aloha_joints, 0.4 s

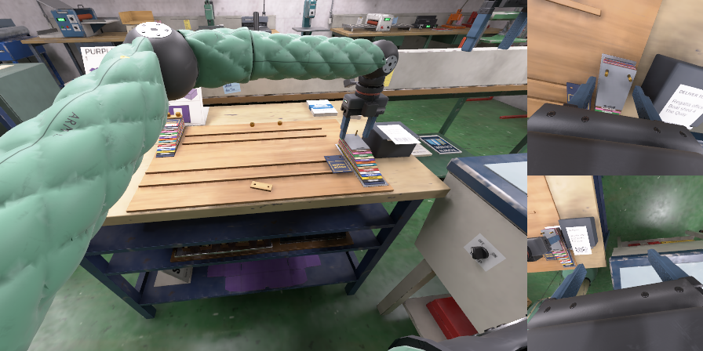R joints 0 113 14 92 114 -102 7, 599 -719 308, 0 0 -100, 0 -100 0, 110. L joints 106 -16 -96 71 107 -85 78, 642 -446 70, 0 0 -100, -13 -99 0, 66. Torso joints 472. Camera 143 -29 400, 74 -18 -65, -24 -97 -1
[1.848, -0.284, -1.677, 1.240, 1.874, -1.482, 1.362, 0.60, 0.007, 1.972, 0.248, 1.601, 1.984, -1.788, 0.127, 1.00, 0.472]

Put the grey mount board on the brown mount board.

[1.892, -0.179, -1.654, 1.452, 1.893, -1.469, 1.467, 0.60, 0.007, 1.973, 0.248, 1.602, 1.985, -1.788, 0.127, 1.00, 0.472]
